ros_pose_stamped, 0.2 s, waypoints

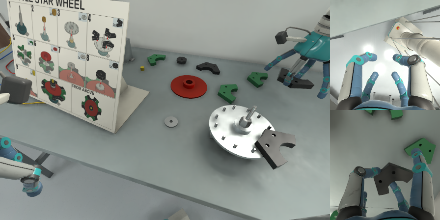R 278 -529 83, 0 3 -100, 2 -100 -3, 30, tips 0 -22 122, 76 0 122, 0 22 121, -76 0 121. L 280 114 129, 0 0 -100, -25 -97 0, 50, tips 0 31 123, 32 0 123, 0 -32 123, -31 0 123. Base. Head -29 47. Camera 146 -38 332, 60 -33 -73, -48 -88 0
right_pose: {position: {x: 0.2779, y: -0.5290, z: 0.0827}, orientation: {x: -1.000, y: -0.012, z: -0.001, w: 0.015}}
right_gripper: {position: 0.0301}
right_thumb: {thumb_x: 0.0000, thumb_y: -0.0220, thumb_z: 0.1217}
right_index: {index_x: 0.0759, index_y: 0.0000, index_z: 0.1220}
right_middle: {middle_x: 0.0000, middle_y: 0.0216, middle_z: 0.1214}
right_ring: {ring_x: -0.0758, ring_y: 0.0000, ring_z: 0.1213}
left_pose: {position: {x: 0.2804, y: 0.1142, z: 0.1293}, orientation: {x: -0.992, y: 0.124, z: 0.000, w: 0.002}}
left_gripper: {position: 0.0496}
left_thumb: {thumb_x: 0.0000, thumb_y: 0.0315, thumb_z: 0.1228}
left_index: {index_x: 0.0319, index_y: 0.0000, index_z: 0.1229}
left_middle: {middle_x: 0.0000, middle_y: -0.0316, middle_z: 0.1227}
left_ring: {ring_x: -0.0315, ring_y: 0.0000, ring_z: 0.1229}
base: {forward: 0.0000, left: 0.0000, turn_left: 0.000}
head: {pan: -0.501, tilt: 0.819}

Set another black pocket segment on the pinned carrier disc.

right_pose: {position: {x: 0.2780, y: -0.4946, z: 0.0904}, orientation: {x: -0.996, y: -0.086, z: 0.000, w: 0.015}}
right_gripper: {position: 0.0153}
right_thumb: {thumb_x: 0.0000, thumb_y: -0.0046, thumb_z: 0.1128}
right_index: {index_x: 0.0753, index_y: 0.0000, index_z: 0.1223}
right_middle: {middle_x: 0.0000, middle_y: -0.0037, middle_z: 0.1078}
right_ring: {ring_x: -0.0754, ring_y: 0.0000, ring_z: 0.1215}
left_pose: {position: {x: 0.2813, y: 0.1143, z: 0.1288}, orientation: {x: -0.992, y: 0.124, z: 0.001, w: 0.002}}
left_gripper: {position: 0.0498}
left_thumb: {thumb_x: 0.0000, thumb_y: 0.0310, thumb_z: 0.1227}
left_index: {index_x: 0.0310, index_y: 0.0000, index_z: 0.1228}
left_middle: {middle_x: 0.0000, middle_y: -0.0309, middle_z: 0.1226}
left_ring: {ring_x: -0.0316, ring_y: 0.0000, ring_z: 0.1228}
base: {forward: 0.0000, left: 0.0000, turn_left: -0.001}
head: {pan: -0.502, tilt: 0.815}
